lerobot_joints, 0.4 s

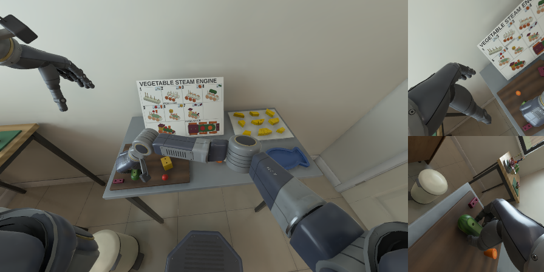R joints -26 71 -78 56 76 -50 -37, 380 315 33, 25 8 -97, -33 95 0, 19, tips 15 21 124, 15 67 125, 6 44 72, -10 40 64, -21 39 57. L joints 73 95 -43 91 84 -102 17, 452 387 358, 0 0 -100, -100 0 0, 96, tips 15 12 123, 21 -106 124, 4 -106 125, -13 -107 122, -28 -104 102. Torso joints 578. Base. Camera 112 6 577, 66 2 -75, 3 -100 0
{"right_j1.pos": -25.6, "right_j2.pos": 71.1, "right_j3.pos": -78.4, "right_j4.pos": 56.1, "right_j5.pos": 75.9, "right_j6.pos": -49.9, "right_j7.pos": -37.1, "right_grip.pos": 20, "right_thumb_x.pos": 15.0, "right_thumb_y.pos": 21.0, "right_thumb_z.pos": 124.2, "right_index_x.pos": 14.7, "right_index_y.pos": 66.8, "right_index_z.pos": 125.1, "right_middle_x.pos": 6.4, "right_middle_y.pos": 44.1, "right_middle_z.pos": 71.7, "right_ring_x.pos": -9.7, "right_ring_y.pos": 40.2, "right_ring_z.pos": 63.7, "right_little_x.pos": -20.9, "right_little_y.pos": 38.8, "right_little_z.pos": 57.4, "left_j1.pos": 73.4, "left_j2.pos": 95.1, "left_j3.pos": -42.9, "left_j4.pos": 91.3, "left_j5.pos": 84.3, "left_j6.pos": -101.7, "left_j7.pos": 16.5, "left_grip.pos": 100, "left_thumb_x.pos": 15.1, "left_thumb_y.pos": 12.0, "left_thumb_z.pos": 123.1, "left_index_x.pos": 21.1, "left_index_y.pos": -105.7, "left_index_z.pos": 124.2, "left_middle_x.pos": 4.0, "left_middle_y.pos": -106.2, "left_middle_z.pos": 125.3, "left_ring_x.pos": -12.5, "left_ring_y.pos": -106.9, "left_ring_z.pos": 121.5, "left_little_x.pos": -28.1, "left_little_y.pos": -104.4, "left_little_z.pos": 102.2, "t1.pos": 578.5, "forward.pos": 0.0, "left.pos": 0.0, "turn_left.pos": 0.0}

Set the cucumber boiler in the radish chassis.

{"right_j1.pos": -18.2, "right_j2.pos": 72.9, "right_j3.pos": -76.2, "right_j4.pos": 61.9, "right_j5.pos": 83.5, "right_j6.pos": -56.9, "right_j7.pos": -48.5, "right_grip.pos": 4, "right_thumb_x.pos": 17.0, "right_thumb_y.pos": 45.0, "right_thumb_z.pos": 118.2, "right_index_x.pos": 18.8, "right_index_y.pos": 44.8, "right_index_z.pos": 118.1, "right_middle_x.pos": 6.5, "right_middle_y.pos": 44.2, "right_middle_z.pos": 66.9, "right_ring_x.pos": -9.6, "right_ring_y.pos": 40.2, "right_ring_z.pos": 59.0, "right_little_x.pos": -19.9, "right_little_y.pos": 38.8, "right_little_z.pos": 54.4, "left_j1.pos": 73.4, "left_j2.pos": 95.0, "left_j3.pos": -43.0, "left_j4.pos": 91.5, "left_j5.pos": 84.3, "left_j6.pos": -101.7, "left_j7.pos": 16.6, "left_grip.pos": 100, "left_thumb_x.pos": 15.1, "left_thumb_y.pos": 12.0, "left_thumb_z.pos": 123.1, "left_index_x.pos": 21.1, "left_index_y.pos": -105.7, "left_index_z.pos": 124.2, "left_middle_x.pos": 4.0, "left_middle_y.pos": -106.2, "left_middle_z.pos": 125.3, "left_ring_x.pos": -12.5, "left_ring_y.pos": -106.9, "left_ring_z.pos": 121.5, "left_little_x.pos": -28.1, "left_little_y.pos": -104.4, "left_little_z.pos": 102.2, "t1.pos": 579.5, "forward.pos": 0.0, "left.pos": 0.0, "turn_left.pos": 0.0}
